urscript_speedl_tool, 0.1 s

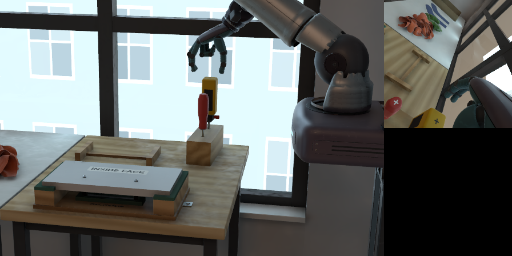R 52 340 1852, -3 100 4, -97 -4 23, 66, tips 15 6 124, 24 87 126, 6 87 125, -10 40 66, -22 39 60. Base. Camera 596, 0 27 96, 100 -2 0

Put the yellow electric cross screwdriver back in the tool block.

speedl(in_tool([0.003, 0.090, -0.121, -0.44, -0.46, 0.00]), a=5)
rq_move(80)
set_thumb([0.000, 0.000, 0.000])
set_index([0.000, 0.000, 0.000])
set_middle([0.000, 0.000, 0.000])
set_ring([0.000, 0.000, 0.000])
set_little([0.000, 0.000, 0.000])
set_base([0.000, 0.000, 0.00])
